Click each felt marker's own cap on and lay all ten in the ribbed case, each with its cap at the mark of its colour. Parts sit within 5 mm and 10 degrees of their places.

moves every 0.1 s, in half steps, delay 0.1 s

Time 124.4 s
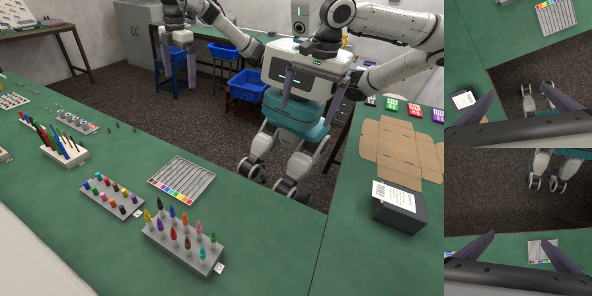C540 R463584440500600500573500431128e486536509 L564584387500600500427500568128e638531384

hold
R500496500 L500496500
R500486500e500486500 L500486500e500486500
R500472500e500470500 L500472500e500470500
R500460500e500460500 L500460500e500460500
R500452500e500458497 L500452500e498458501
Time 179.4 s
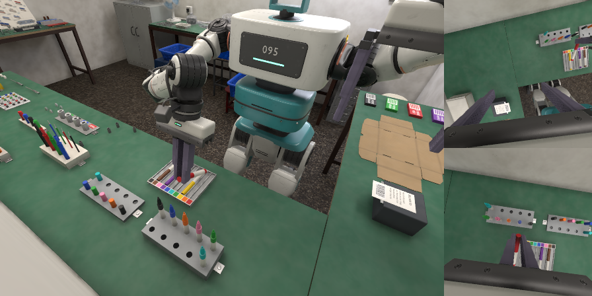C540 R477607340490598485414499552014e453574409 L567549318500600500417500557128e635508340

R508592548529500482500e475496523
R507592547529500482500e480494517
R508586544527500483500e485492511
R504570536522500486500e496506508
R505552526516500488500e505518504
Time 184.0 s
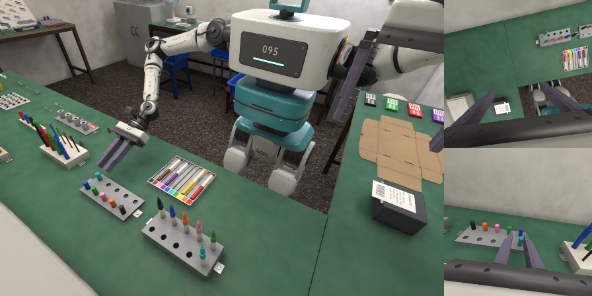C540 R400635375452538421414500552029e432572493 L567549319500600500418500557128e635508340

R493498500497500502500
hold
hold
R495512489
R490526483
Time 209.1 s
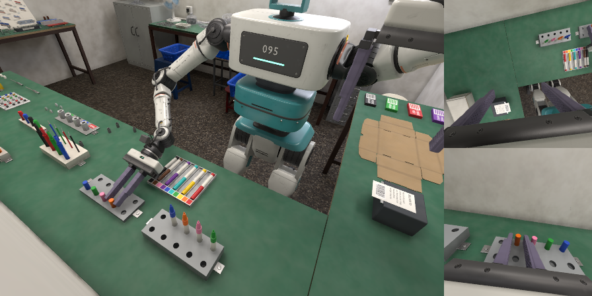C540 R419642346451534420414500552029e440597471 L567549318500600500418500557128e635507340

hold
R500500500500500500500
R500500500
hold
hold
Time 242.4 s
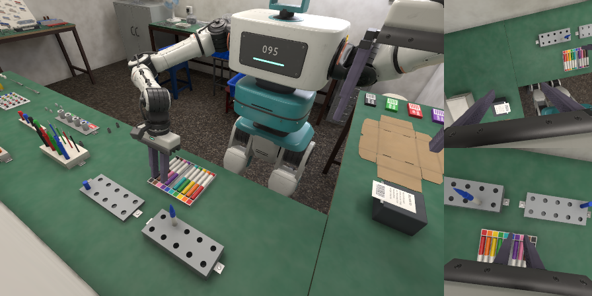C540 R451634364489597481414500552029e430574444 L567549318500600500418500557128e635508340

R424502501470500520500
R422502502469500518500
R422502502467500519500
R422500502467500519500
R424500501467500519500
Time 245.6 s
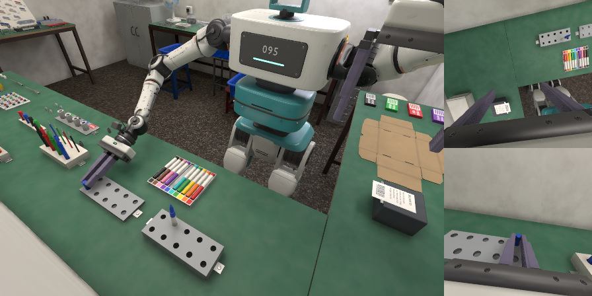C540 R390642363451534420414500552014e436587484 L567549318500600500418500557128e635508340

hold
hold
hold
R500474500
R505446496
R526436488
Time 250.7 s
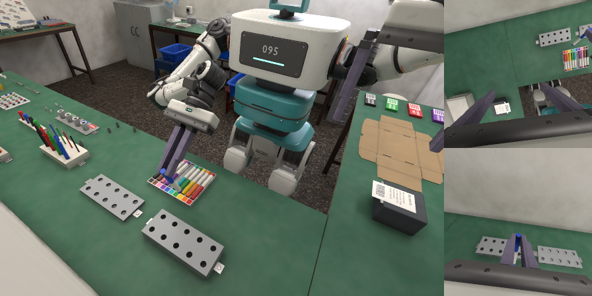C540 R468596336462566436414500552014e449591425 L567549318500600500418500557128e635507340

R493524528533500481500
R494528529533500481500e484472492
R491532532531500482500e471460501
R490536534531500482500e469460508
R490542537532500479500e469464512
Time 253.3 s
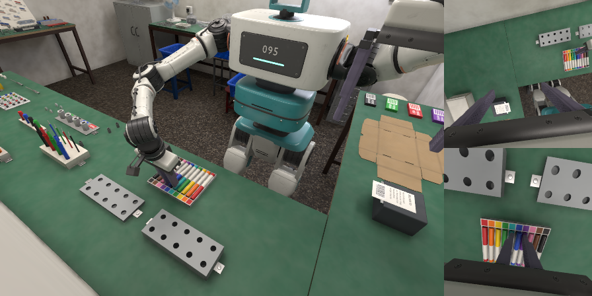C540 R461644369512597521414500552021e438578429 L567549318500600500418500557128e635508340

hold
hold
R500476500
R501452502500500500510
R505438506e482460503
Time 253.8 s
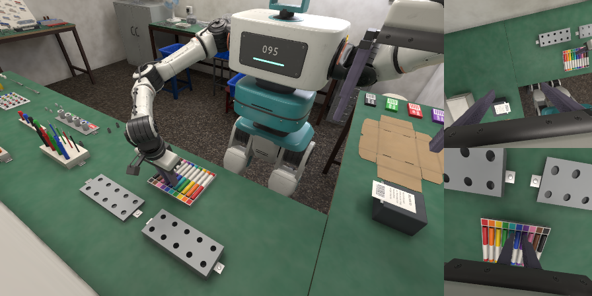C540 R461642369512597520414500551021e438578429 L567549318500600500418500557128e635508340

R509436516500500500523e476446508
R517438530e476452515
R524446539502500499513e478460521
R526450545e479458523
R528454544502500499508e481456524
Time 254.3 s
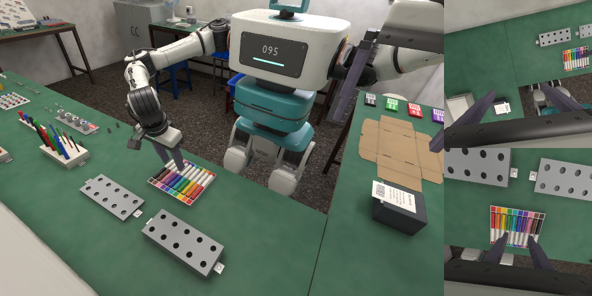C540 R465626375511597520414500551057e432566432 L567549319500600500418500557128e635508340

R524462539e485466521
R517472530
R509484516
R504494505
hold
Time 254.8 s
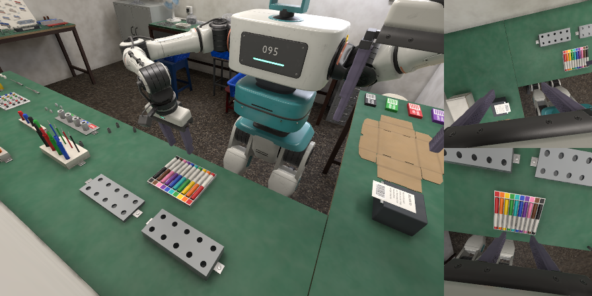C540 R470617384512597520414500551065e428559437 L567549319500600500418500557128e635508340

hold
hold
hold
hold
hold
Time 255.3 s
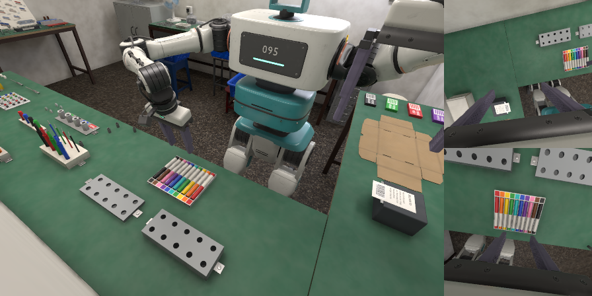C540 R470617384512597521414500551065e428559437 L567549318500600500418500557128e635508340

hold
hold
hold
hold
hold
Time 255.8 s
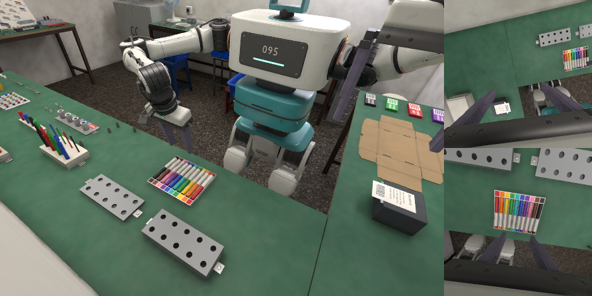C540 R470617384512597521414500551065e428559437 L567549319500600500418500557128e635508340

done
